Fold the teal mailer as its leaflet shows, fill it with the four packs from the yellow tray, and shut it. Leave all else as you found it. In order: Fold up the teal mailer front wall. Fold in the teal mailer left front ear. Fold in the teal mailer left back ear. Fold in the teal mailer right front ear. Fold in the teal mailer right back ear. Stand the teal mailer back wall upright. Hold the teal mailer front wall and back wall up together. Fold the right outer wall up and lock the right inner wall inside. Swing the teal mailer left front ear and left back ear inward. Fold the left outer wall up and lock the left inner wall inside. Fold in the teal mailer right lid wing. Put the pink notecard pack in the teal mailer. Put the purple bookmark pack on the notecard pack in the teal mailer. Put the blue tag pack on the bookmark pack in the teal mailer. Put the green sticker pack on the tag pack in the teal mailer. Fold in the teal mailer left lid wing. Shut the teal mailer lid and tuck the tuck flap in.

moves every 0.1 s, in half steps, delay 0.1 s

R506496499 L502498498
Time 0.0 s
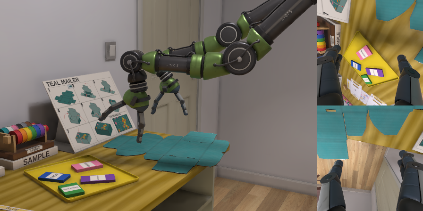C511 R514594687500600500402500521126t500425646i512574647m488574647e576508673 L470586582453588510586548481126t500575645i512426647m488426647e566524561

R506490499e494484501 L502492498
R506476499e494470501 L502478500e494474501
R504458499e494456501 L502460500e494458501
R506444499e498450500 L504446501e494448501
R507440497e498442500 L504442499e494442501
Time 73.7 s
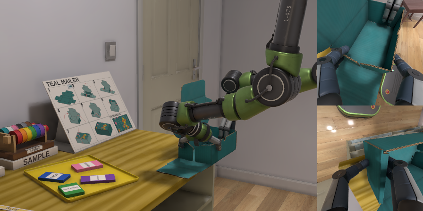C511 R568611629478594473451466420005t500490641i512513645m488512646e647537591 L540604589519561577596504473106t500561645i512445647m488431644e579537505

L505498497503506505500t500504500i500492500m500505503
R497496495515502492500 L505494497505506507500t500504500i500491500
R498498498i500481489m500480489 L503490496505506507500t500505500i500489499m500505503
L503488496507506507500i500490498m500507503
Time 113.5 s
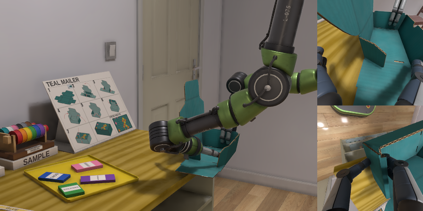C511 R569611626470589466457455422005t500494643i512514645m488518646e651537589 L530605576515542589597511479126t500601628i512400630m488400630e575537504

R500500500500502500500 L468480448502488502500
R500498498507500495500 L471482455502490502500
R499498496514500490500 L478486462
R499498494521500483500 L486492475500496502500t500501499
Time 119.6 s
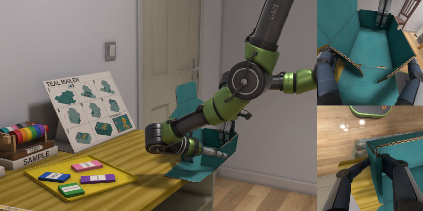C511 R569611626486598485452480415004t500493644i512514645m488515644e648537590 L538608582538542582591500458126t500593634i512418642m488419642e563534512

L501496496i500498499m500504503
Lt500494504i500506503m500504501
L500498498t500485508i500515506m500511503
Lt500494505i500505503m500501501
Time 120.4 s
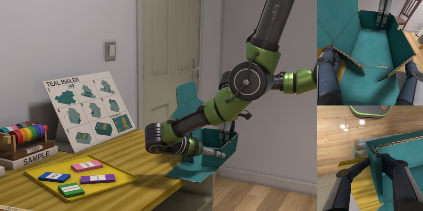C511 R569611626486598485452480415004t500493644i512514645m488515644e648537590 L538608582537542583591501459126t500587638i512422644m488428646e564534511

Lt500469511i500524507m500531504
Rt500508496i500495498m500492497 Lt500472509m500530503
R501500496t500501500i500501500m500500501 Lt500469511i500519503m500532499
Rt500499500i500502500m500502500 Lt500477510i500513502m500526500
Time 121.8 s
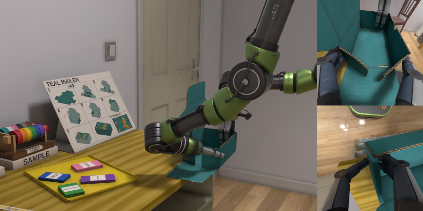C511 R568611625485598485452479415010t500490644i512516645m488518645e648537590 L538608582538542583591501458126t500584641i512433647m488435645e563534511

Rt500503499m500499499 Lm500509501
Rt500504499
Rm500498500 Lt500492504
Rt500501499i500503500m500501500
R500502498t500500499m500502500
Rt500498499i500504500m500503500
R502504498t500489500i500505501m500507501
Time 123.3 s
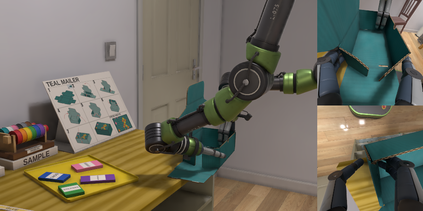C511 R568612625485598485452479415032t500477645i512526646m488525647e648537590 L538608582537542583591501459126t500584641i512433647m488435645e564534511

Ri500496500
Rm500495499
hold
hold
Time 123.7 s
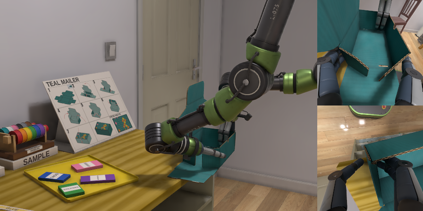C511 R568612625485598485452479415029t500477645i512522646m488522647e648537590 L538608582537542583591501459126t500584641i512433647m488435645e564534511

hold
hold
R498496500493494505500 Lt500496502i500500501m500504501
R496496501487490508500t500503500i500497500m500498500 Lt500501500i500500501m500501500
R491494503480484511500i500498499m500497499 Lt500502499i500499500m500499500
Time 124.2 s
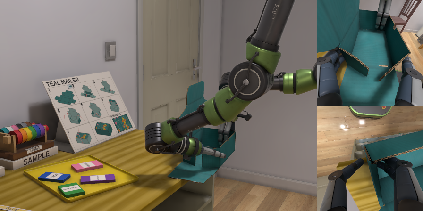C511 R568612625485598484452479415028t500477645i512522646m488521647e648537590 L538608582537542583591501459126t500584641i512433647m488434645e564534511

R491494503475482514500t500506498i500496498m500495498 Lt500502498i500498499m500498500
R491492505471484515500t500509497i500494498m500492497 Lt500502498i500497500m500496500
R497494506469490517500t500510496i500493498m500491497 Lt500504496i500491497m500490500
R499496504469494515500m500493498 Lt500501498i500491497m500488498
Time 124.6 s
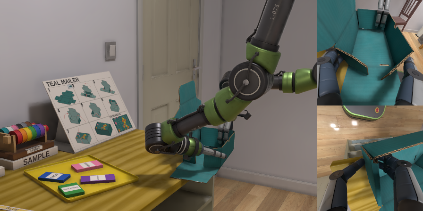C511 R567611625481594470462465415021t500481644i512518645m488519646e648537590 L538608582537542583591501459126t500588639i512428646m488431645e564534511

R501496504471496513500t500508498i500494499m500494499 Lt500498501i500494498m500493499
R502496502480498511500i500495499m500495499 Lt500495503i500497499
Ri500495499m500495499 Lt500493504
Rt500506499i500494499m500494499 Lt500493504i500502501m500501500
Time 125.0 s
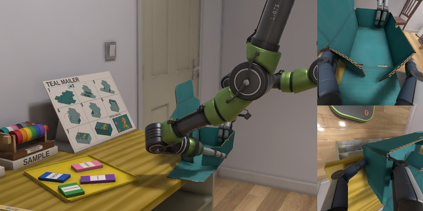C511 R566610626475586455467449420010t500486643i512514645m488514645e646537592 L538608582537542583591501459126t500587638i512417642m488420643e564534511

Rt500506498 Lt500496502i500507503m500504502
Rt500507498i500494498m500494498 Lt500496502i500510504m500505502
Ri500494498m500494498
Rt500505499i500495499m500495499 Lt500495502m500503501
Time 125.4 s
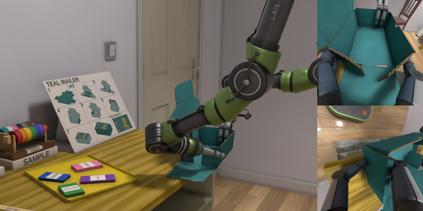C511 R566610626474585454468447421009t500487643i512512645m488512645e647537592 L538608582537542583591501459126t500584640i512419642m488423645e564534511

Rt500504499i500496499m500497499 Lt500494503m500503501
Rt500503499i500498499m500498499 Lt500493504i500508504
Rt500500501i500500499m500501500 Lt500492504m500504502
Rt500499501i500501500 Lt500490505i500511505m500506503
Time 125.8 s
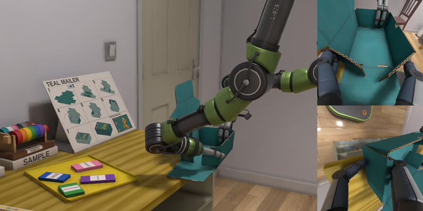C511 R566610626474585454468447421009t500486644i512512645m488512646e647537592 L538608582537542583591501459126t500584640i512420643m488424645e564534511

Rt500499501m500501500 L502502500t500488505i500513505m500507503
Rt500499500i500501500m500501500 Lm500508503
L502500500t500488505m500509503
Lt500486506i500511503m500513503
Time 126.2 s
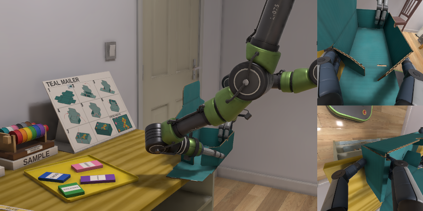C511 R566610626474585454468447421015t500483645i512514646m488514646e647537592 L538608582537542583591501459126t500579642i512426646m488427647e564534511

Rt500505499i500498500m500498500 Lt500482507i500515503m500516502
Rt500509498i500495499m500496499 Lt500484507i500512503m500514503
Rt500513495i500492497m500492497 Lt500488505i500508502m500510502
Rt500510497i500494498m500494498 Lt500490504i500505501m500508502
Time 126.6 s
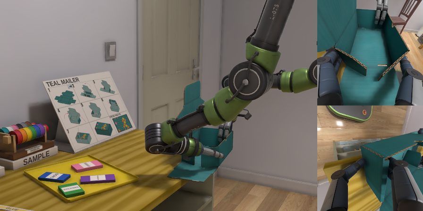C511 R566610626474585454468447421015t500483645i512514646m488514646e647537592 L538608582537542583591501458126t500578644i512430646m488430647e564534511

Rt500506498i500498499m500498499 Lt500492504m500507502
Rt500503499i500499500m500501500 Lt500494503i500504501m500506501
R500500498t500501500i500501501m500502501 Lt500494503i500503501m500505501
R500502500491498505500t500501500 Lt500494503i500502501m500504501
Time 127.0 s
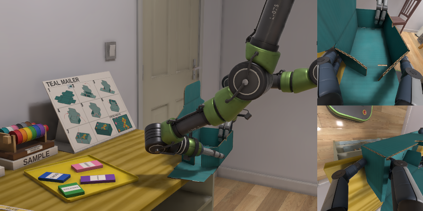C511 R566610626474585454468447421012t500484645i512513645m488513646e647537592 L538608582537542583591501458126t500579643i512429646m488430646e564534511

R499502504483494507500t500503499m500499500
R499502504t500511495i500494497m500493497 Lm500503501
Rt500519491i500487494m500487495 Lt500495502
Rt500521490i500484493m500485494
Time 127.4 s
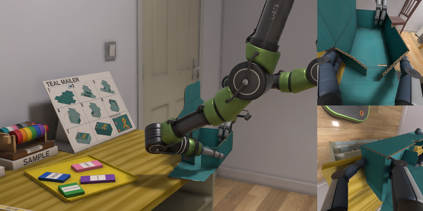C511 R566611626473581448471442424013t500484645i512514646m488514646e645537593 L538608582537542583591501458126t500579644i512428646m488429646e564534511

R500498498498500502500i500486494
R501502496
R501506496m500489495 Lm500503501
R501510496
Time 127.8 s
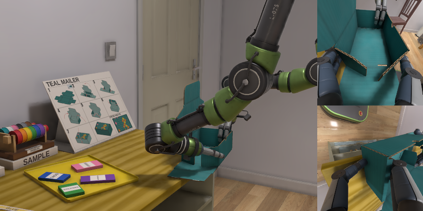C511 R566611626473581447471441425008t500486643i512510645m488511645e645537593 L538608582537542583591501459126t500579643i512428646m488429646e564534511

R500512498
R500516498
R501518496
R501522496
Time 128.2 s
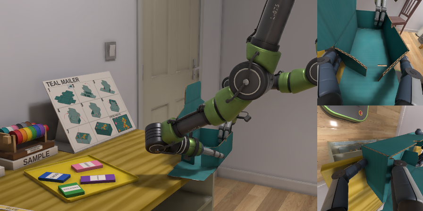C511 R566612626473580447472441425007t500487643i512511645m488511645e645537594 L538608582537542583591502458126t500579644i512428646m488429646e564534511

R499524494t500516494i500485494m500487495
R499528494t500516493i500486494m500485494
R499530492
hold
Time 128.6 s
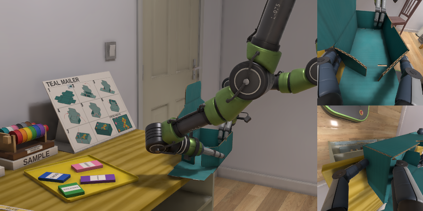C511 R566613627473581448472442424006t500490641i512513645m488513645e644537594 L538608582537542583591502459126t500579644i512428645m488429646e564534511

L500502502
hold
R498502502500500500500 L498502502
hold
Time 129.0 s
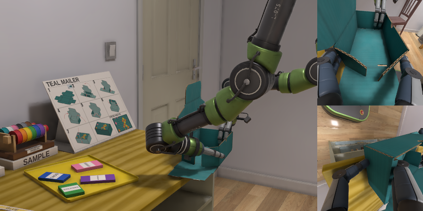C511 R566613627473581448472442424006t500491640i512514644m488514645e644537594 L538608581537542583591502459126t500579644i512428645m488429646e564534511

R498502502
hold
hold
hold
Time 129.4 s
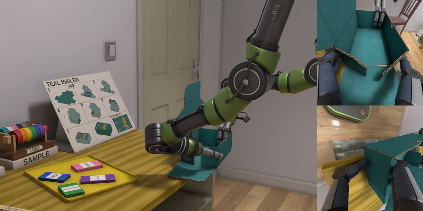C511 R565613627473582449471443423006t500490641i512513645m488513645e644537594 L537608582537542583591502459126t500579644i512428646m488429646e564534511

Lt500497502i500502501m500503501
Lt500499500i500501500m500501500
Lt500501500i500499500m500499500
Lt500502499i500498500m500498500
Lt500503498i500497500m500497500
Lt500504497i500496500m500496500
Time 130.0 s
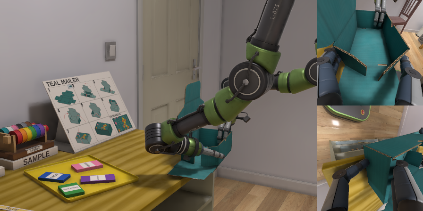C511 R566613627473582449471443423005t500490641i512513645m488513645e644537594 L538608582537542583591502459126t500580643i512426645m488427645e564534511

Lt500506496i500491496m500490496
Lt500502498m500493496
Lt500499500i500495496
Li500498499
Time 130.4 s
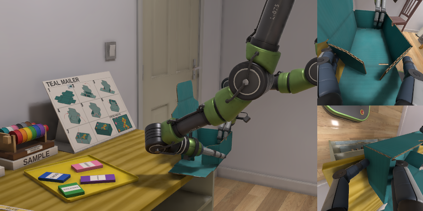C511 R566613627473581449472442423005t500491641i512513645m488513645e644537594 L538608582537542583591501459126t500585640i512418642m488419643e564534511

Li500501500
Li500501501
Lt500498502i500504503m500502502
R501498496 Lt500496503i500504503m500504503
R501494496t500511495i500489496m500488495 Lt500499500i500503501m500501500
R501488496t500505498i500496498m500495498 Lt500491504i500509504m500508503
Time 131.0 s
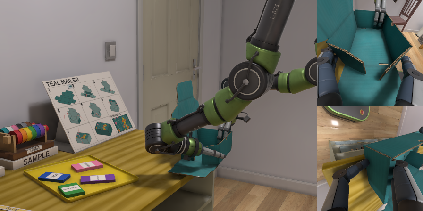C511 R566613627473581449472442424005t500490641i512513645m488513645e644537594 L538608582537542583591501459126t500582642i512419643m488419643e564534511

R501486496t500500499i500501500m500501500 Lt500498501i500502501m500502501
R501486496t500499500i500502500m500502500 Lt500496502i500505502m500503501
Lt500488505i500512505m500508503
Lt500481507i500517506m500513505
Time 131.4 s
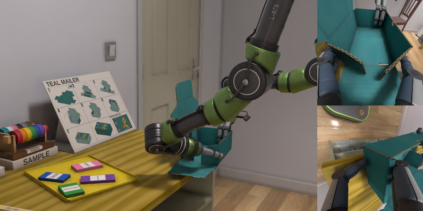C511 R565611627473581449471442424010t500488642i512514645m488514646e645537593 L537608582537542583591501459126t500580642i512420644m488423644e564534511

Lt500485505i500513505m500509503
Lt500485505i500512503m500511504
Rt500503498 L502498502t500489504i500508502m500508503
Ri500499499 Lt500491503i500506502m500506502
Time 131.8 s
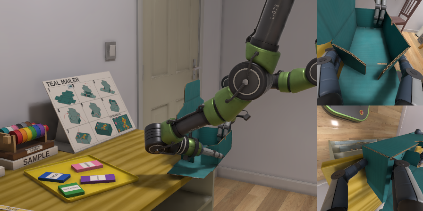C511 R565611627473581448471442424012t500486642i512516645m488516646e645537593 L538608581537542583591501458126t500576644i512427646m488427646e564534511

Rt500504498 Lt500493503i500504502m500505502
Rm500499499 L502500500t500496502i500503501m500503501
Rt500504499 L502504500t500499500i500501500m500501500
Rt500505499i500498499 Lt500501500i500499500m500499500
Lt500502500i500498500m500498500
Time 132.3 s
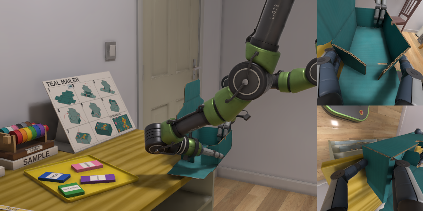C511 R565611627473581448471442424011t500487641i512515645m488516645e645537593 L538608581537542583591501458126t500578644i512426645m488427646e564534511

hold
Rt500505499 Lt500498501i500499500m500502501
Lt500492503i500504502m500507502
Ri500498500m500498500 Lt500488504i500509503m500511503
Lt500487505i500512505m500512504
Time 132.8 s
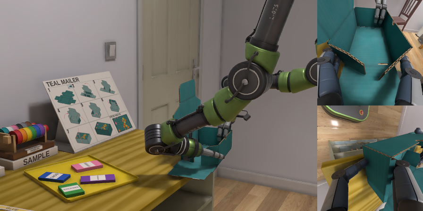C511 R565611627473581448471442424010t500488642i512515644m488516645e645537593 L537609581537542583591501459126t500579643i512421644m488426646e563534511

Rt500505498 Lt500487505i500512504m500512504
L502500502t500486505m500512504
Lt500489504i500505502m500510503
Lt500492503i500501501m500507502
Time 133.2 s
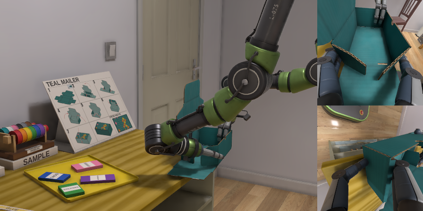C511 R565611627473581449471442424010t500488642i512515645m488515646e645537593 L538609581537542583591501459126t500577644i512427646m488428647e563534511

Rt500505497 Lt500495502i500499500m500505502
Lt500496501m500504501
Lt500496502i500502501m500505502
Lt500495502i500503501m500506502
R500504498 L502502500t500498501i500501500m500502501
R500508498 L502504500t500499500i500499500m500499500
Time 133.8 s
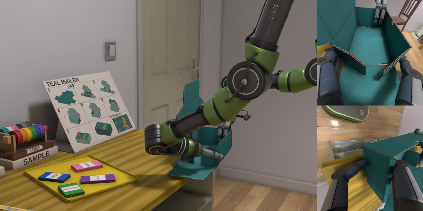C511 R565611627473581449471442424010t500488641i512515645m488515646e645537593 L537609582537542583591501459126t500578644i512425645m488427647e563534511

R500508498 Li500499500
Rt500506498 Lt500499500m500501500
L502500500t500502499m500501500
Ri500498499 Lt500497502i500506503m500505502
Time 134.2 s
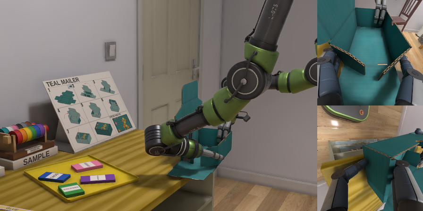C511 R565612627473581448471442424010t500488641i512515645m488515646e644537594 L537609582537542583591501459126t500579643i512422645m488425646e563534511

Lt500492503i500509503m500508503
Lt500488505i500511504m500510504
Rm500498499 Lt500492503i500506502m500506502
Lt500495502i500503501m500504501
Lt500497501i500501500m500502501
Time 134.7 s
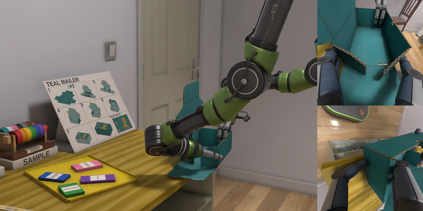C511 R565612627473581448471442424009t500488641i512515645m488515645e644537594 L537609581537542583591501459126t500577644i512426646m488427647e563534511

Lt500498501m500502501
L504500503t500499500i500501500m500501500
Lt500501500i500500501m500499500
Lt500502500i500498500m500498499
Rm500499500 Lt500503499i500497499m500497499
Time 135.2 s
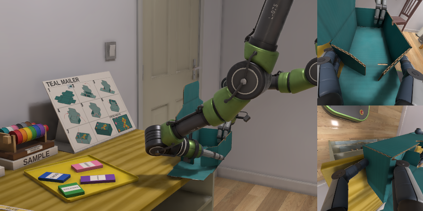C511 R565612627473581448471442424009t500489641i512515645m488515645e644537594 L538610582537542583591501459126t500579643i512423645m488425646e563534511

Lt500499500i500503501m500503501
Rt500505498 L502500500t500498501i500501500m500499499
Li500502501
Lm500498499
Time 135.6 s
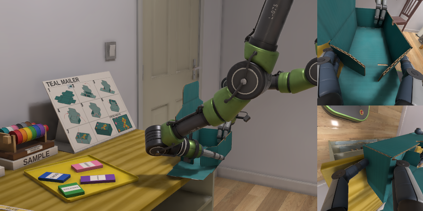C511 R565612627473581448471442424009t500489641i512515645m488515645e644537594 L538610582537542583591501459126t500579643i512422644m488424645e563534512

Ri500498500
hold
Lt500498501
R502498498 Li500503501
hold
Lt500501499i500501500m500498499
Li500499500
Rt500504498 L502498500t500502499m500498499
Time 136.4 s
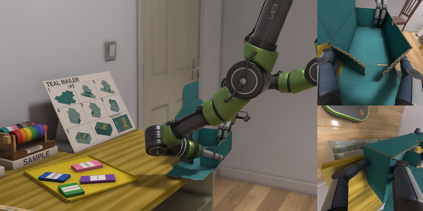C511 R565612627473581449471442424009t500489641i512515645m488515645e644537593 L538610582537542583591501459126t500579643i512422644m488422644e562534512

Li500499499
hold
L502498498
hold
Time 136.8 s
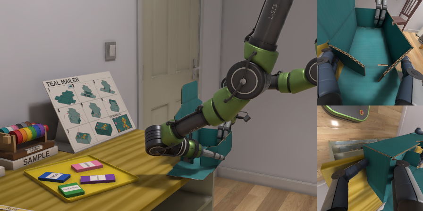C511 R565612627473581448471442424009t500489641i512515645m488515645e644537593 L538610582537542583591501459126t500581642i512421643m488421644e562534512

Ri500497499
Rt500504499
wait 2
Rt500502499i500500499m500500499 L502498502
R502496498t500501499
Ri500500499 L502498502
Rt500500499m500501500
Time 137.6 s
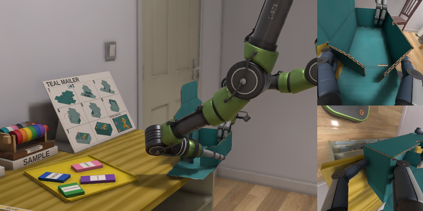C511 R565612627473581448471442424011t500489641i512516645m488516645e645537593 L538609582537542583591501459126t500581642i512420643m488421644e562534512

hold
R500498500 L502498500t500499500i500501501
hold
Rt500499500i500499500
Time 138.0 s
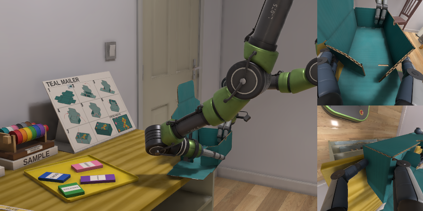C511 R565612627473581448471442424012t500488641i512517644m488517645e645537593 L538609582537542583591501459126t500582642i512418642m488421644e562534512

Lt500498501i500503502
R502498498
Li500504502
Rt500501500i500499499
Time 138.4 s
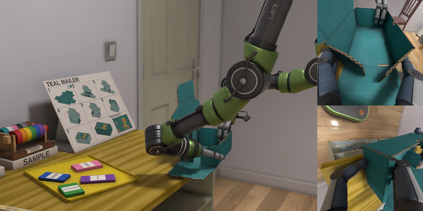C511 R565612627473581448472442424014t500486641i512517645m488517645e644537593 L538609583537542583591501459126t500581642i512418643m488421644e562534512

L502498498
Rt500501501 Li500504502
Ri500499500m500500501 Li500505502
hold
Lt500497502
hold
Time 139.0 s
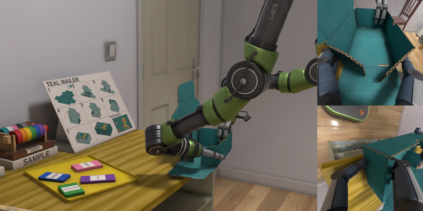C511 R565612627473581448471442424014t500486642i512517645m488518646e645537593 L538609582537542583591501459126t500582642i512420643m488421644e563534512

Rm500499499
Rt500493503i500503501m500496500 Li500504503
L504500499
R500500498t500499501i500499500m500499500
R500506498t500511496i500491497m500492496 Lt500497501
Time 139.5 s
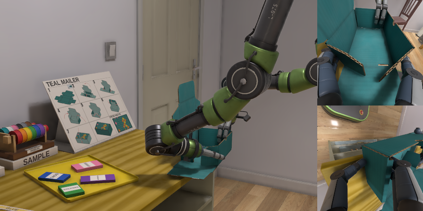C511 R565612627473581448472442424019t500482644i512519646m488517647e645537593 L538609582537542583591501459126t500581642i512419643m488421644e563534512

R500510498t500520492i500485495m500486494 Li500506502
R500514498t500519491i500486495m500485493
R500514498t500517492i500489496m500487495
R501514496t500515493i500489496m500486495
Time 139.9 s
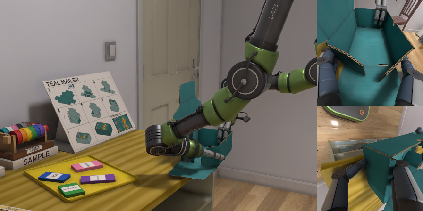C511 R565613627473581448472442424008t500488642i512512644m488512644e644537594 L538609582537542583591502459126t500581642i512420643m488421644e563534512

R501518496t500514494 Li500505502
R501522496i500488496
R501526494t500514494m500487495
R501530494
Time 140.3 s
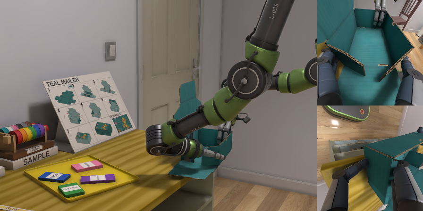C511 R565614627473582449472443423006t500489641i512513644m488513644e644537594 L538609582537542583591502459126t500581642i512420643m488421644e563534512

R501530494
hold
R501522492
R501514492
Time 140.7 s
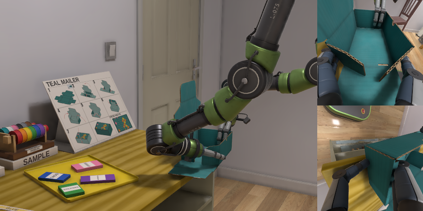C511 R565614627473582450471444423006t500491640i512514644m488514645e644537594 L538609582537542583591502459126t500581642i512421643m488421644e562534512

R501506492
R501498494 Li500504502
R501494494
hold
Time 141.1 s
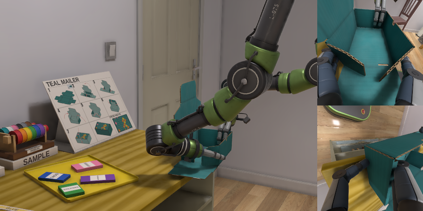C511 R565614627473582450471444423006t500491641i512513644m488513645e644537594 L538609582537542583591502459126t500581642i512421643m488421644e563534512

hold
Li500503502
hold
L504500501
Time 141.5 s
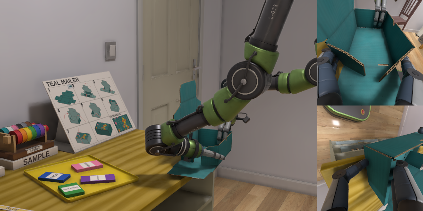C511 R565613627473582450471443423006t500489641i512512644m488512645e644537594 L538609582537542583591502459126t500581642i512420643m488421644e563534512

Rt500511495i500492497m500491496
R502494498t500504499i500497499m500497499
R502492498t500499500i500501500m500501500
R502492498t500498500i500502500m500502500
Rt500498500i500503500m500503500
Rt500497500i500504500m500504500 Li500504501
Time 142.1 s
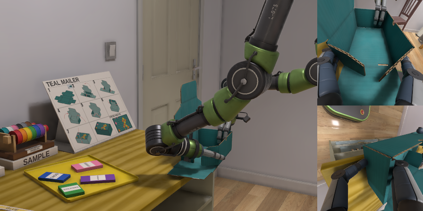C511 R565613627473582449471443423010t500486642i512514645m488514645e644537593 L538610582537542583591501459126t500581642i512420644m488421644e563534512

R502496498t500491502i500508501m500509501
R500486500504500499500t500489503i500508501
R500472500509502495500t500489503m500506501 Lt500499501
R498446502518502491500t500496501i500504501m500504500 Li500501500
